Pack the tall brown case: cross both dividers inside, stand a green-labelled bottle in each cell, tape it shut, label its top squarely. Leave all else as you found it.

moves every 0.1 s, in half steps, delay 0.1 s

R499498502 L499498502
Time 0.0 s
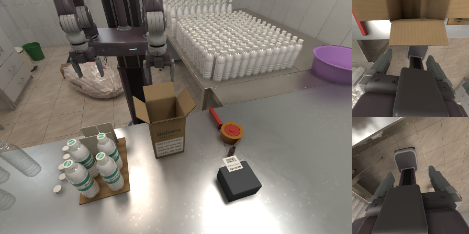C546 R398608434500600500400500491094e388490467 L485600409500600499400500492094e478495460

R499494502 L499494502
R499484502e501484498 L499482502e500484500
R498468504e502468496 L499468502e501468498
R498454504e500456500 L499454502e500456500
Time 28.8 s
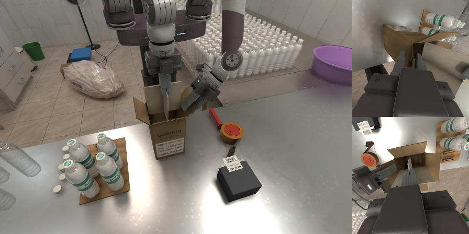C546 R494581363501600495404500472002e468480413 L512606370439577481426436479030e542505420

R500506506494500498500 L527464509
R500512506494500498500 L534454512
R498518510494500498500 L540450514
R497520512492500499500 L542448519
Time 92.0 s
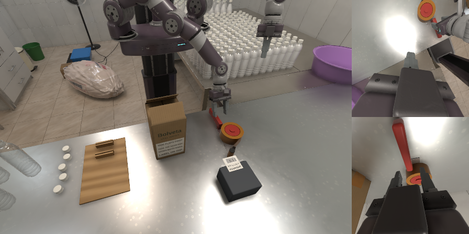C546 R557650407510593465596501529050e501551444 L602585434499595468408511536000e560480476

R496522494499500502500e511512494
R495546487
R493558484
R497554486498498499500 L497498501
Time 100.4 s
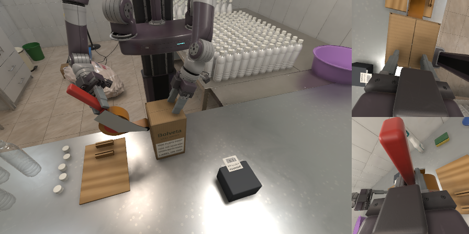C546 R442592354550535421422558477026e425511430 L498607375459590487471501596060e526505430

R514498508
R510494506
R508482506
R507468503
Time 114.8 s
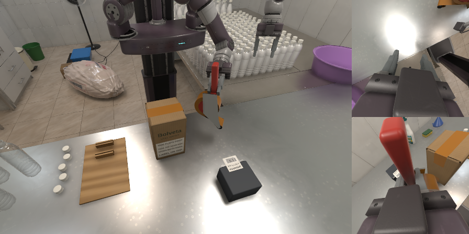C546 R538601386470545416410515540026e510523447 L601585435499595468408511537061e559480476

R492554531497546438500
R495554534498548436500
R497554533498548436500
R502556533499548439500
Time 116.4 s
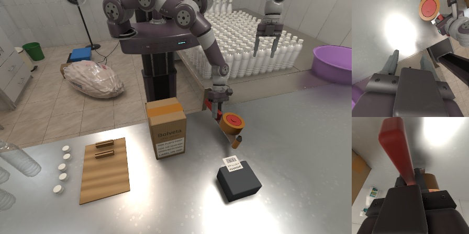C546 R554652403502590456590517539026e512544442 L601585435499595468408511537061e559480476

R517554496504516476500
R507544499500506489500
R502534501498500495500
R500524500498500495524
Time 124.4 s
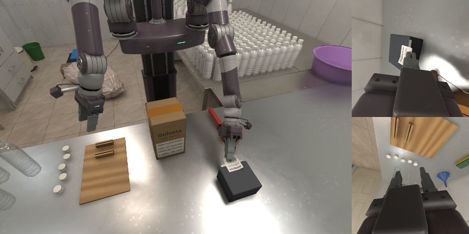C546 R422609354464592486569516430050e442500404 L555647340491565425481573566002e547561431

L483516504
L481518505
hold
hold
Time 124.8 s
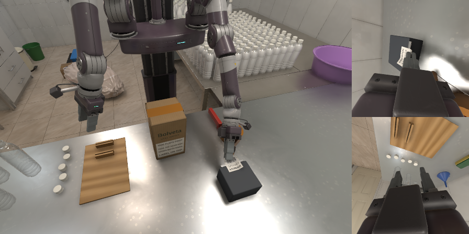C546 R422609354464592486569516430050e442500404 L554647340491565425481573566002e547561431

hold
hold
hold
L491508507
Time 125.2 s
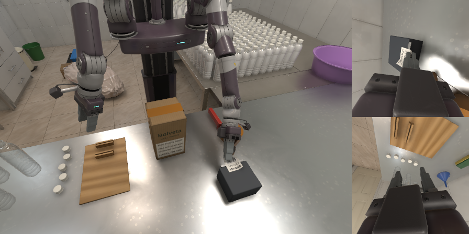C546 R422609354464592486569516430050e442500404 L554647340490565425481573566002e547561431

L495502507
L496496505
L498494506
L498492504
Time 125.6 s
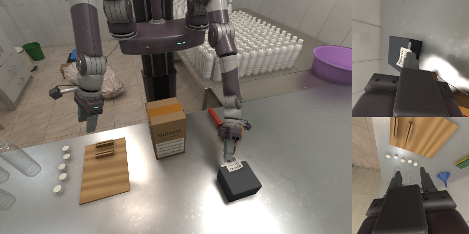C546 R422610353464592486569516430050e442500404 L553647340489567426481571567000e547559430

hold
hold
L501500503
hold
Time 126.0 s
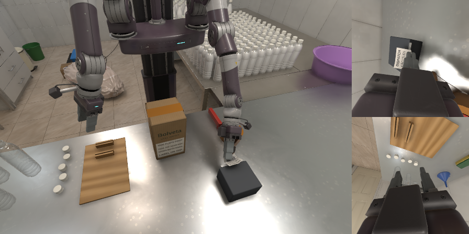C546 R422609353464592486569516430050e442500404 L553646340489566426481572567000e547558430

hold
L498476510
L496450516
L486434518500498500500
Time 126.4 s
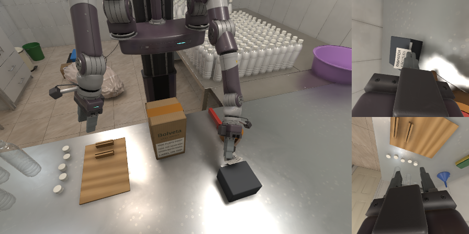C546 R422609353464592486569516430050e442500404 L553643341489566426481571567000e547557431

L473430519503496499500
L453426520509492495500
L435422521512488492500
L426416522514488493500
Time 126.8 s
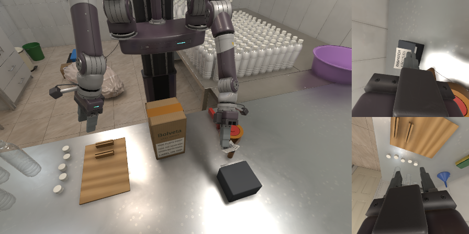C546 R422609353464592486569516430050e442500404 L546628345494569428479569569000e542542435

L426412524513488495500
L431410526515490495500
L430410530516492498500
L425414534516496502500
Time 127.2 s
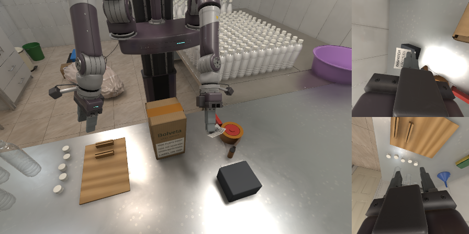C546 R422609353464592486569516430050e442500404 L531610349503576435476563573000e531524439

L421420539519498506500
L417432544524500510500
L410444550526502515500
L403468558529506518500e468440493
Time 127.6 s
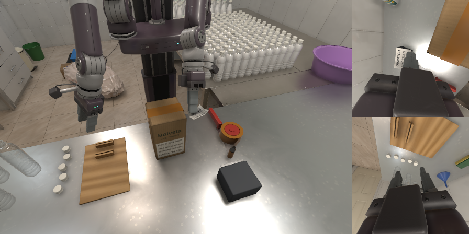C546 R422609353464592486569516430050e442500404 L514594357499585447471551581000e523500438

L398490564534510523500
L400516565536510528500
L413534559534510527500
L438542546527508520500
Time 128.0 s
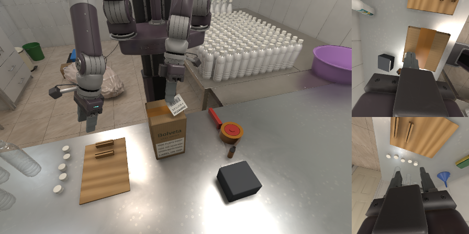C546 R422609353464592486570516430050e442500404 L493594369482593468470526592000e517492437

L459534531518504514500
L479520520511502509500
L491508511
hold
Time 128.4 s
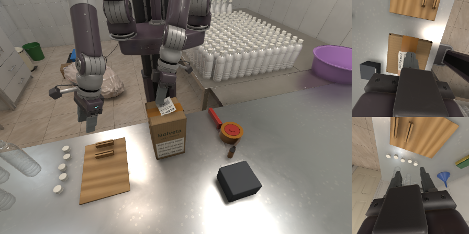C546 R422610353464592486569516430050e442500404 L485601374474594480471512595000e514497433

hold
hold
hold
hold
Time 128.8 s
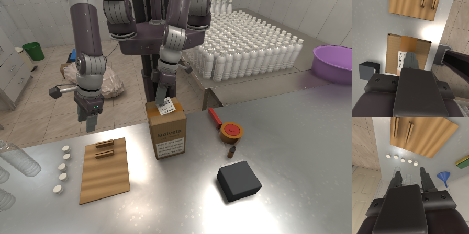C546 R422609353464592486570516430050e442500404 L485601374473594480471512595000e514498433

hold
L503498503
L505498504
hold
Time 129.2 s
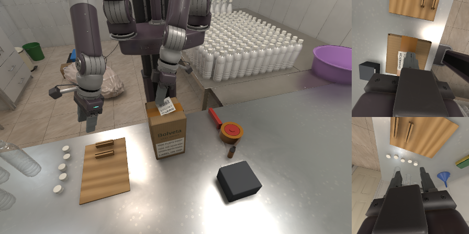C546 R422609353464592486569516430050e442500404 L485601374473594480471512595000e514498433

hold
hold
L501498503498502510500
L500498504494504519500
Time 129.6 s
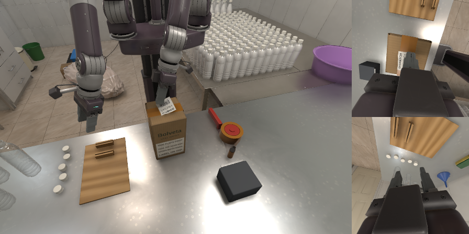C546 R422609353464592486570516430050e442500404 L485601374473594480471512595000e515498433

L505498504493506523500
L505498504493506523500
L503498503491504522500
L501500503492502520500
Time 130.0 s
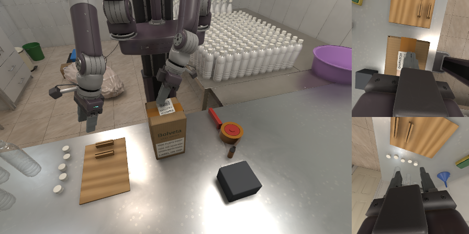C546 R422609353464592486569516430050e442500404 L486601375457587477473512595000e519500434

L503504503492502520500
L503506503491502518500
L501502503493500512500
L500500504
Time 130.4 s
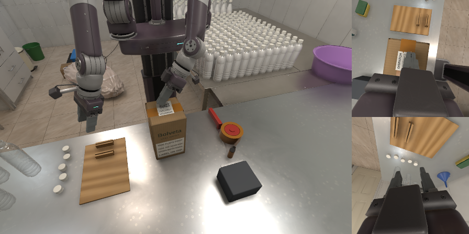C546 R422609353464592486569516430050e442500404 L486602375446579472472515595000e523504436

L500498504499500502500
hold
hold
L502504505
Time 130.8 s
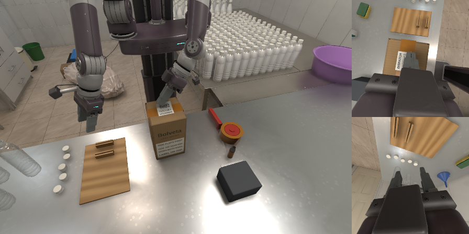C546 R422609353464592486569516430050e442500404 L486602375445578471472515595000e524504436

L502510505
L500512504
L500510504
L500508504
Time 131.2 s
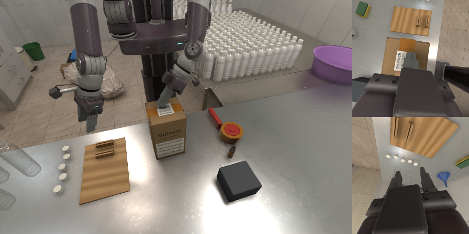C546 R422609353464592486569516430050e442500404 L486604375445578471472515595000e524506436

L500508504
hold
hold
L501502503
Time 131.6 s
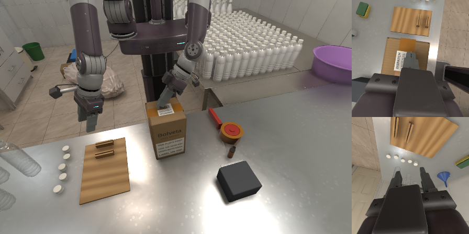C546 R422609353464592486569516430050e442500404 L486604375444578471472515595000e524506436

L501498503502500501512
L500494504
L501492509
L500478511
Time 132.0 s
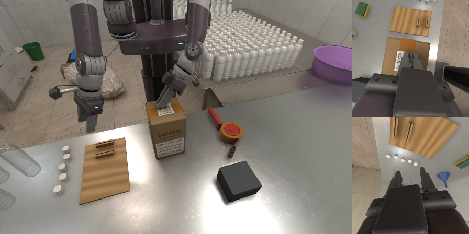C546 R422610353464592486570516430050e442500404 L486604375444578472472514595013e524506436

L501470509500500500488
L502486505
L506510500
L508524497
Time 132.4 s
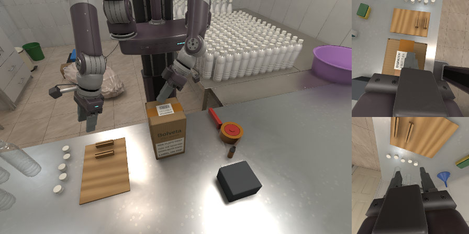C546 R422609353464592486569516430050e442500404 L486601376444578472472514595000e524503438

L508524497
L504520500
L503514503
L502510505
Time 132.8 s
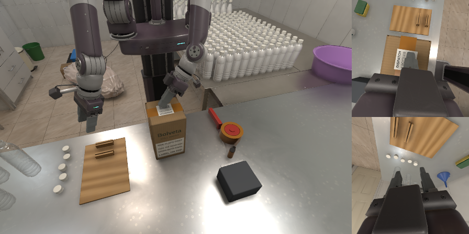C546 R422610353464592486570516430050e442500404 L487606375444578472472514595000e525507435

L500508504
hold
L501510503
hold
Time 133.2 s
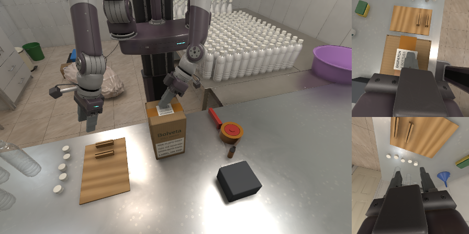C546 R422609353464592486569516430050e442500404 L487606375444578471472515595000e525508435

L501510503501500498500
L503504503
L503484503
L508462506501500498540
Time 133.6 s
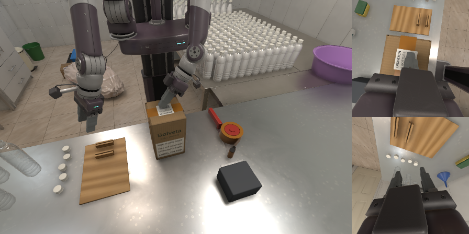C546 R422610353464592486569516430050e442501404 L487606375444578472472514595000e525508435

L535448514500500500540
L567450525500500500540
L589466532500500500511
L597482531
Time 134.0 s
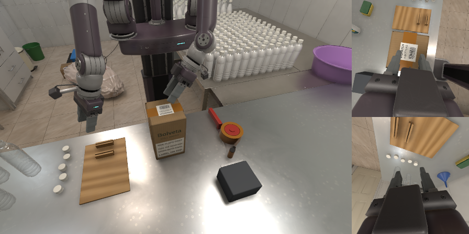C546 R422609353464592486570516430050e442500404 L497596378445578471471515595050e529500440

Re500502500 L596488529e551482512
L590490528
L572492525
L551494519
